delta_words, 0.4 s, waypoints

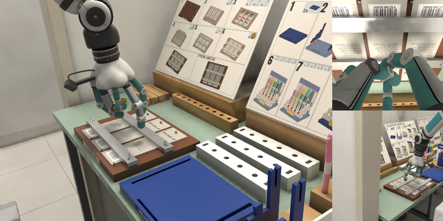R -139 316 735, 7 100 7, 39 -9 92, 77, tips 0 18 121, -1 -3 134, 39 53 150, -33 45 150, -62 -20 151. Base. Camera 392, -3 39 92, 100 9 0

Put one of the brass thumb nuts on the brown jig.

R right 0 close 39t500480513i522496513m484480499r512484499l525508499
